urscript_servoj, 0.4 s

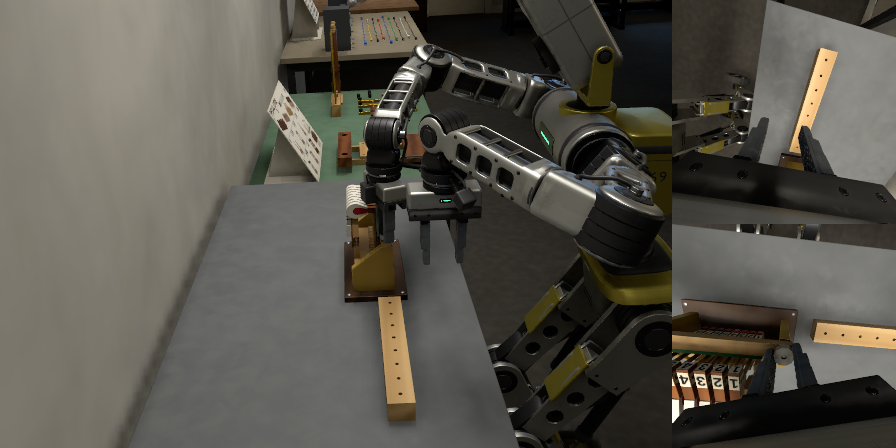R joints 111 -1 -108 80 -66 77 52, 425 66 923, 0 0 -100, -38 93 0, 23. L joints 127 74 -106 123 -71 101 -37, 330 300 1000, 0 1 -100, 100 6 0, 42. Torso joints 337. Base. Camera 404 1253 1522, 9 -90 -43, -100 -7 -6
servoj([1.9304, -0.0104, -1.8888, 1.3918, -1.1500, 1.3405, 0.9091]) # right
rq_move(201) # right
servoj([2.2116, 1.2871, -1.8433, 2.1518, -1.2386, 1.7660, -0.6378]) # left
rq_move(158) # left
set_torso([0.337])
set_base([0.000, 0.000, 0.0000])

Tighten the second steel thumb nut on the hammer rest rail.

servoj([1.9319, -0.0108, -1.8908, 1.3917, -1.1479, 1.3390, 0.9263]) # right
rq_move(158) # right
